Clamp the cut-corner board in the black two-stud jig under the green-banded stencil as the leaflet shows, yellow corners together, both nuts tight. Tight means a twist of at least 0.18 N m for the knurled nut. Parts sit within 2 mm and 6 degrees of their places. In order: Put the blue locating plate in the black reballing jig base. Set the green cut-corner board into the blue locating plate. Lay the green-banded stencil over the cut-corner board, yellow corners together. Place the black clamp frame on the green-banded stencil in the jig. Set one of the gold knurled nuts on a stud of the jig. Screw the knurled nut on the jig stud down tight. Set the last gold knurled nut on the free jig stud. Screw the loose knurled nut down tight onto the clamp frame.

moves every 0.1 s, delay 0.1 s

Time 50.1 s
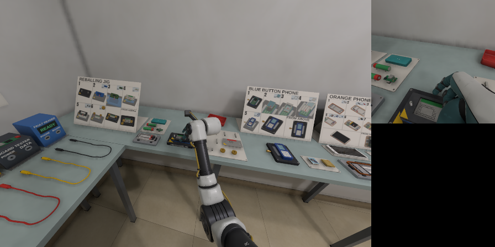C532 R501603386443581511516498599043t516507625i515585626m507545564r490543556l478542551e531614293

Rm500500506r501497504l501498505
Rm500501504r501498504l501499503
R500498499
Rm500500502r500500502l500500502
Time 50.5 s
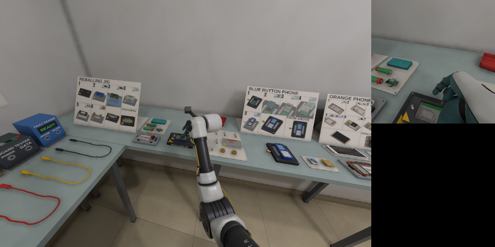C532 R501599386443581511516498599042t515508625i515585626m507543573r490539562l478540557e530612294

Ri501501500
Rt500496500i502506501m499501512
Rt500488500i505513500m498514535r500500501
Rt500483499i506514500m499537547
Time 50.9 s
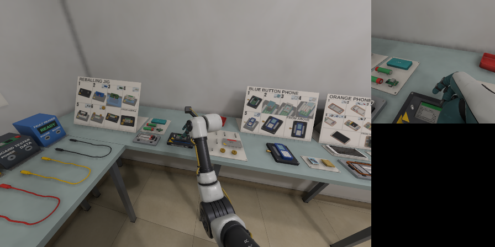C532 R501599386443581511516498599046t515506625i516590626m506543582r490539564l478540559e531612294

Rt500485498i506513498m501557536r500501501
Ri504508498m502542516
Rt500496499m501527502
Rm500512499
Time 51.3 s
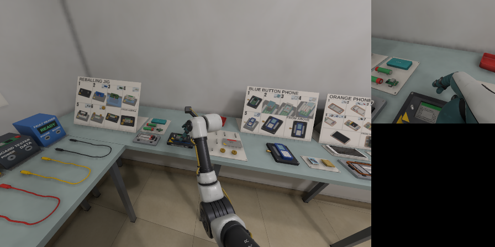C532 R501599386443581511516498599096t515489623i523603625m506597626r490540565l478540559e531612294

hold
Rt500503501i501500500m500499500
R505497497t500512501i501489500m500488500
R514494494t500511501m500488500
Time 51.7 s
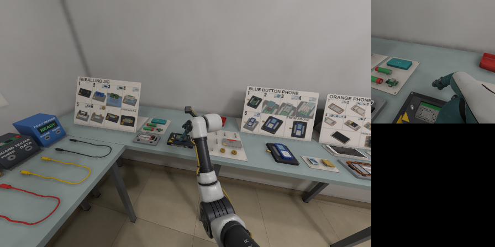C532 R501599386443581511516498599096t515489623i524602626m506604625r490540566l478540559e531612294

R527493489500499498500t500513500i500491499m500488500
R537493485500496495500t500512500i500491499m500488500
R541495484500493490500t500513500i500488500m500488500
R539497485500491486500t500513500i500488500m500488500
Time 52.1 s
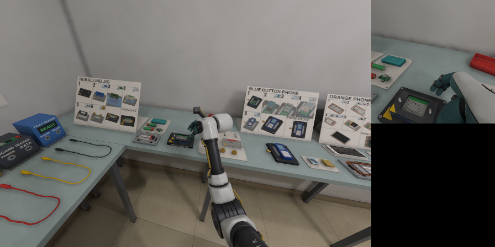C532 R513598382446584510513497599066t515506624i524587625m506587625r490540566l478540559e540614294

R534497487500490485500t500511500i500488500m500488500
R531497487500489484500t500510500i500489500m500488500
R529497488501489484500t500508500i500495500m500495500
R528497488501489484500t500502500i500497500m500496500
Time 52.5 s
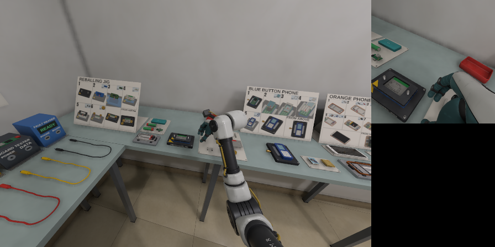C532 R527598377463593504499495600037t515520624i524572625m506572625r490540566l478540559e553612295

R528497488500489484500t500503500
R529497488500489484500t500502499i500497499m500497499
R531498487500490484500t501510498i499494499m500494498r500500498l501500498
R534500486500490484500t500501500i499500500m500501500r500500501l501499501
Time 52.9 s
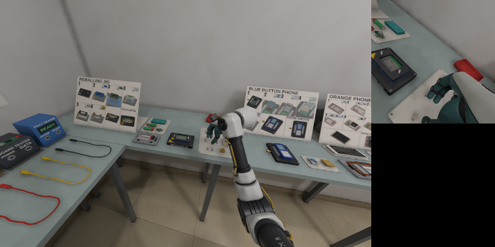C532 R539598372484599501483496598030t515524624i524569625m506569625r490540565l478540559e561609295

R532505486500491487500i500502501m500502501
R529511488500494491500
R519515492500497495500
R509515496
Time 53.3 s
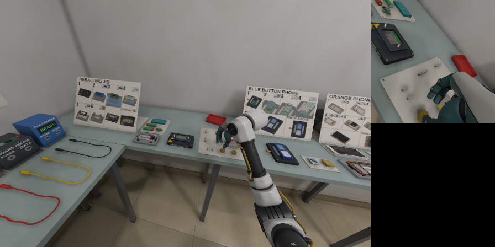C532 R552601368500600500473500596030t515525624i524570626m506570625r491540566l479539560e574608291

R501511498t500499500
hold
hold
hold
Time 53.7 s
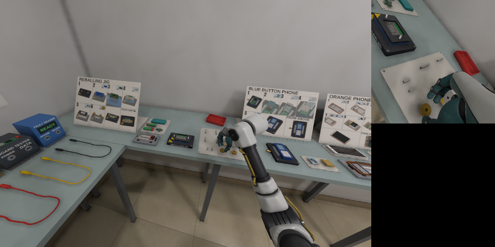C532 R553605367500600500472500596031t515524624i524570626m506570625r491540566l479539560e578609288

hold
R499499499
R499501499
R499503498
R499504498
R499504498
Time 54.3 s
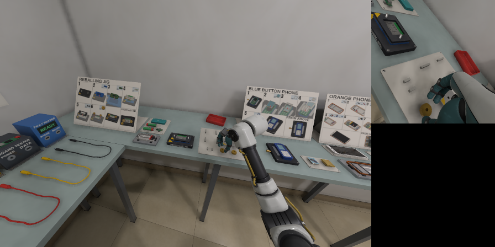C532 R553606367500600500472500596031t515524624i524570626m506570625r491540566l479539560e578610287

R499504498
R499504498
R500503498
R500503499
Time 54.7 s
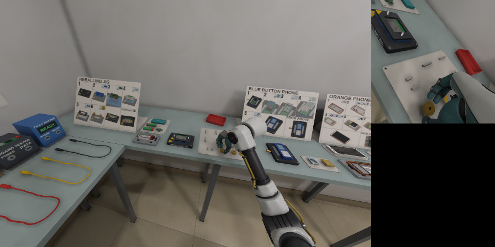C532 R553608367500600500472500596031t515524624i524570626m506570625r491540566l479539560e579611286

R500504499
R499504499
R499502499
R499498499
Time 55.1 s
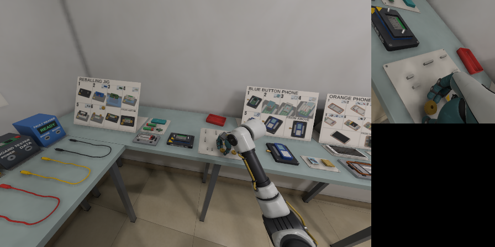C532 R553610367500600500472500596031t515524624i524570626m506570625r491540566l479539560e579612285

hold
hold
hold
hold
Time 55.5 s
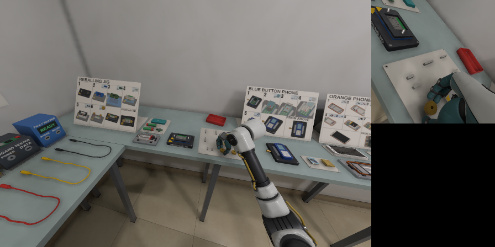C532 R553610367500600500472500596031t515524624i524570626m506570625r491540566l479539560e579612285

hold
Rt500505500i500495500m500494500
Rt500511500m500490500
Rt500510500i500494500m500495500
Rt500499500i500494500m500499500
Rt500502499i500499500m500497499
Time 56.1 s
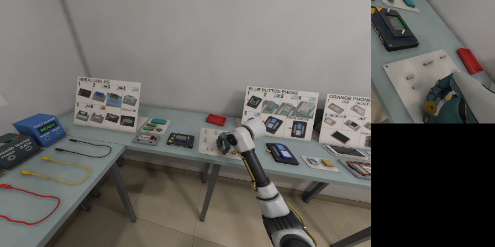C532 R553610367500600500472500596021t515529625i524565626m506565626r491540566l479539560e579612285

Rt500508498i499497499m500493498r500500498l500501499
Rt501517496i499495498m500491497r500500497l500500497
Rt502520494i499493497m500491496
Rr500500497l501500497
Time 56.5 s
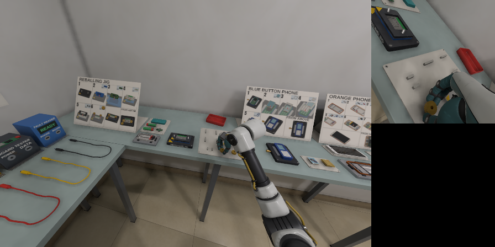C532 R553610367500600500472500596018t515530625i524563625m506564626r491540564l479539557e579612285

Ri499492498m500490496r500500497l501501497
hold
Rt500517495r499500497l500500498
Rm499490496r499500497l500500498
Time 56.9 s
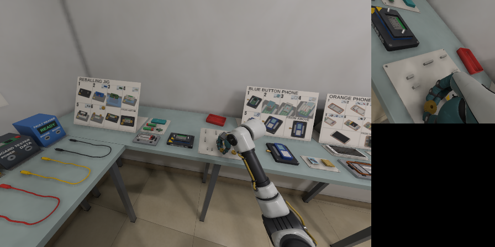C532 R553610367500600500472500596018t516531624i524563626m507564626r491540561l479540555e579612285

hold
R499493498r500501498l500501498
R499484498
R495472500
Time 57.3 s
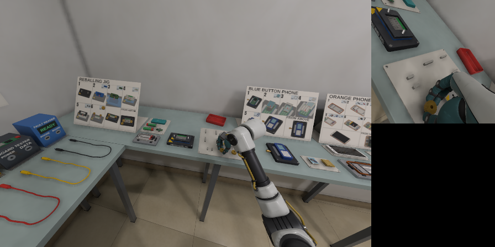C532 R553609367500600500472500596018t516530624i524563626m506563626r490540558l479540552e579611285

R488463503r500501499l500501499
R477465507500503500500
R463475511500509500500
R454487513500514500500r500501499
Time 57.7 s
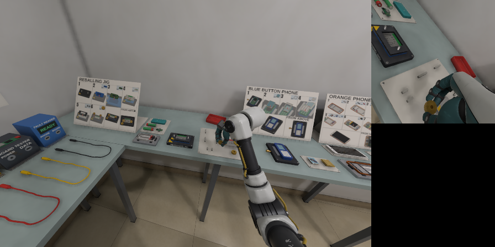C532 R547597369500600500475500597018t516530624i524563626m506563626r490541557l478541551e570608293

R451494513500517500500
R454497513500520500500
R457499512500521499500
R459499511500521499500
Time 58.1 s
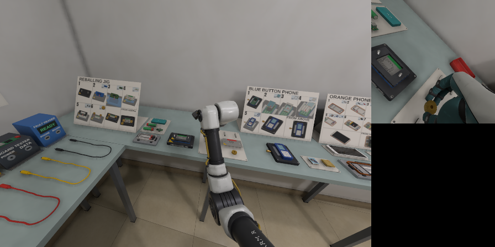C532 R530595375499600500498500600018t516530624i524563626m506563626r490542556l478541551e538607300

R459499511501520499500
R459498512501520499500
R458499512500520499500
R455498513500520500500
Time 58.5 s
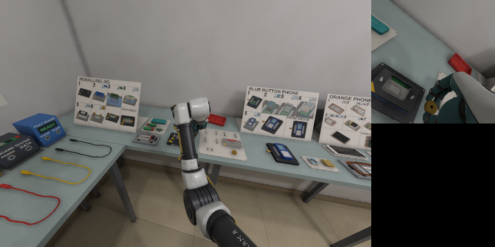C532 R514595380500600500526500597018t516530624i524563626m506563626r490542556l478541551e517601298

R453499513501519500500
R453499514501516500500
R458503512501510500500
R468506509500505500500
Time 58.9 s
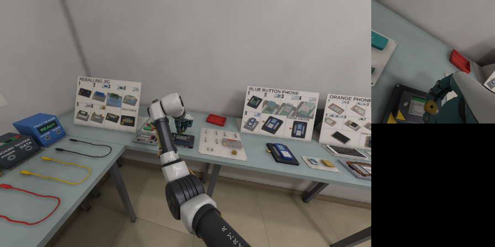C532 R495596386500600500549500587018t516530624i524563626m506563626r490542556l478541551e502588298

R481510505
R491509502
R497506499
hold
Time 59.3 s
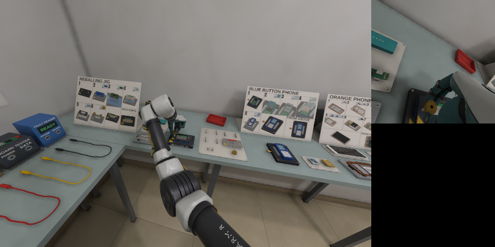C532 R490600388500600499550500587018t516530624i524563626m506563626r490542556l478541551e500586298

Rt499517494i498492497r499501499
hold
hold
R499499499
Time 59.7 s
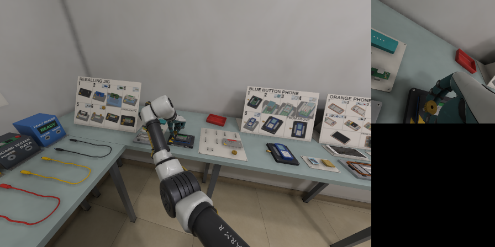C532 R490600387500600500550500587018t515530624i524563625m506563626r490543556l478541551e500587298

R499500500
R499502500
R500502499
R500503498
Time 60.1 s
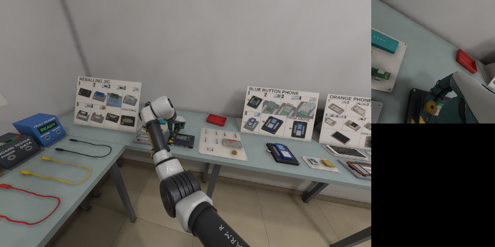C532 R489601388500600500550500587018t514530624i523563625m506563626r490543556l478541551e500587298

R500502498
R499503499
R499502499
R499501499
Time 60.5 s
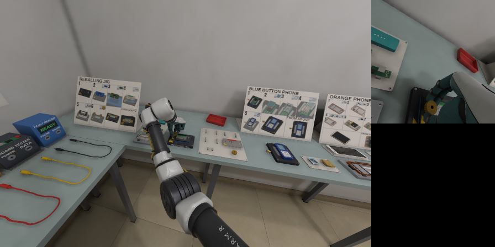C532 R489603388500600500550500587018t514530624i523563625m506563626r490543556l478541551e500588297

R500499498
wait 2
Rt501515496i499493498m500492497
Rt500506499i500497499m500496499
Rt500499500i500501500m500501500
Rt500497500i500503500m500503500
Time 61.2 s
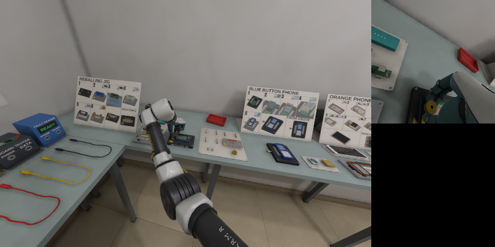C532 R489603388500600500550500587019t515530624i524564625m506564626r490543556l478541551e500588297

Rt500497500i499503500m500503500
hold
Ri500501500
hold
R499498500
R491497504t500499500m500501500r500498504l500500503
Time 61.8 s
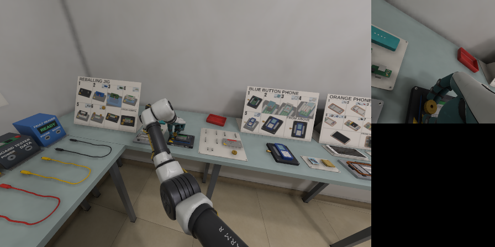C532 R489603388500600500550500587025t515527624i524567625m506567626r490543556l478541551e500588297

R481496508r500499504l500499503
R481496501501497500500r500498507l501498506
R491498488501494500500m500500499
R515499477501494500500r500499505l500500503
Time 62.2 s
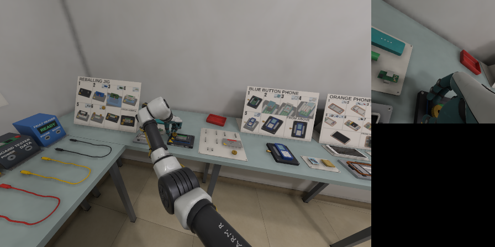C532 R484603390500600500549500587027t515526624i524567625m506568626r490541560l478540555e499584298

R537498474i500501500r500500502l500500502
R536499492499497500500m499491498r500500502
R515500516499494499500i497492499m499491498
R483497531i499494499m500498500
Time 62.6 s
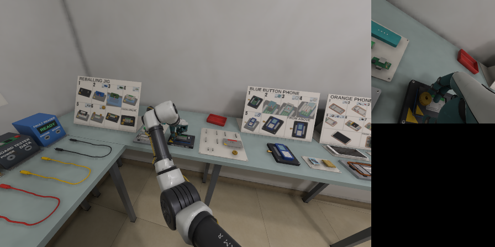C532 R494603383500600501543500590030t515526624i525572626m506569625r490540565l478540559e502595294

R461499526499497499500i500499500l501500501
R464499503500496500500t504503500m500501500
R485499480501494500500t507509499m500501500
R518499468501495501500t502503500
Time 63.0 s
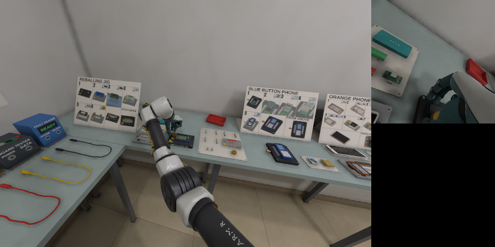C532 R484603392501600499537500593029t514524625i524568625m506567625r490540566l479539559e500583299

R541497471t500501500
R539499493499497500500
R515500517499494499500t499499500i498492499m499491498
R481498528500494499500m500498500
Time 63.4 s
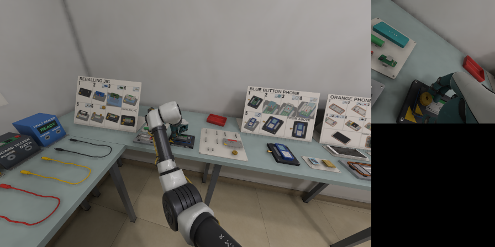C532 R494603384500600501531500595030t515526624i525573626m506569626r490540566l479539560e503596294

R458498523
R462499500500497500500t503502500
R485498479501494500500t508510499i500501500
R520500470500494501500t502503500
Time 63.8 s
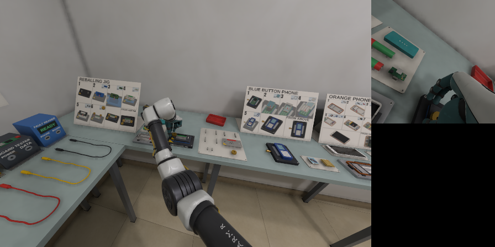C532 R483603392501600500525500597029t514523625i524567625m506568625r490540566l479539560e501586298

R544498476
R539499498499498499500
R514500518499495499500t499500500i498493499m499490497
R478497526500494500500i498493499m500498499
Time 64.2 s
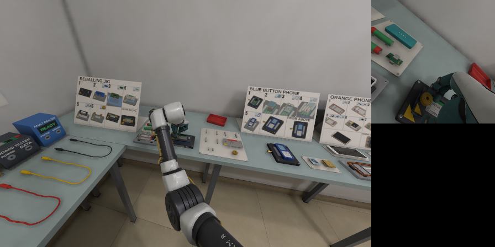C532 R495603384500600500519500598030t516526625i525573626m507569626r490540566l479539560e505598294

R456498517i499498500
R462498496500497500500
R486498477501494500500t508510499i500501500m500501500
R523499473501494500500t502503500
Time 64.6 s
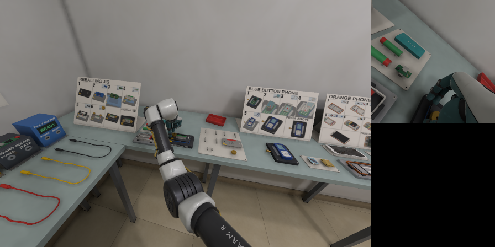C532 R483603391500600500512500599029t513523625i523567626m507567625r490540566l479539560e501589298

R547499482
R540499503499498499500
R513500520499495499500m498489498
R475497523500494500500i499493499m499497500
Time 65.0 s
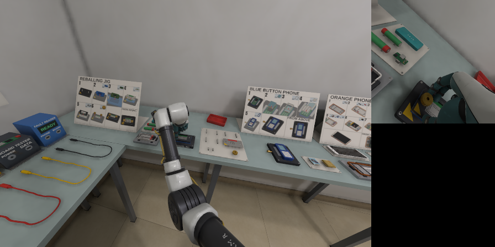C532 R495603386500600500505500600029t515526625i524570626m507569625r490540566l479539560e508596297

R454498512i500498499m500499500
R462498491500497500500t502501499i500499500m500501500
R488499476501494500500t508510499i500501500
R526499476500495500500t502503499m500501500
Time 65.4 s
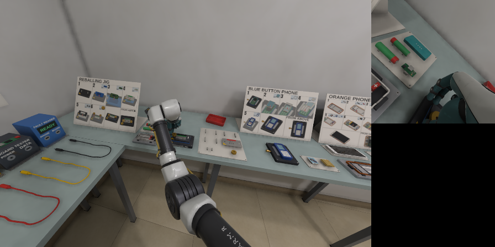C532 R483603390500600500499500600029t513523625i523567625m506567625r490540566l479539560e502591298

R548499488500497500500
R539498508499497499500
R510500521499495499500m499490497
R472498519500494500500i499494499m500497499
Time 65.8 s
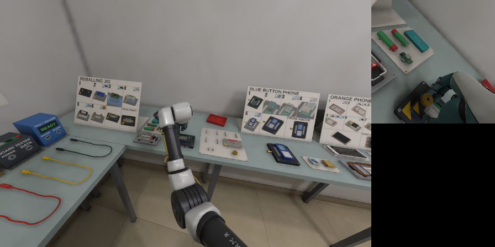C532 R495603386500600500493500600030t515526624i524573626m506570626r490540566l479539560e509598296

R452498506m500499500
R463498487501496500500i500499500m500501501
R491498475501494501500t507509500
R527500483500495500500t502503500i500501500
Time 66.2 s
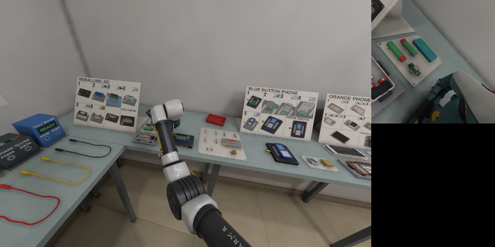C532 R482603389500600500487500599029t514523624i523567625m506567625r490540566l479539560e504592298

R544498502t500501500
R540498512
R523498507m499494498
Ri500498500m500498499
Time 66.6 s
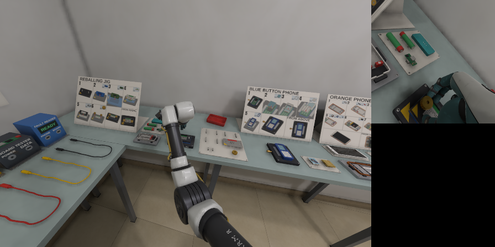C532 R495603388500600500482500598028t515526624i524570625m506569626r490540566l479539560e511597298

hold
R498498499m500501500
R497499502500498500500
R489499509500491500500
